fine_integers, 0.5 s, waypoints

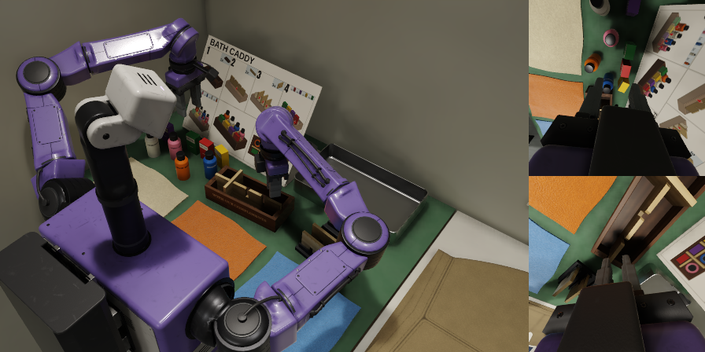R 474 7 113, 0 0 -100, 63 78 1, 20. L 504 327 202, 0 0 -100, 100 -2 0, 45. Base. Camera -251 -552 1062, 55 45 -70, 63 -78 0
47395,734,11270,10399,29620,71,1991,50424,32651,20215,22413,22010,1,4485,0,0,0

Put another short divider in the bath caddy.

46906,-10235,11183,19166,24948,-37,1991,50408,32631,20220,22416,22014,13,4485,0,0,3
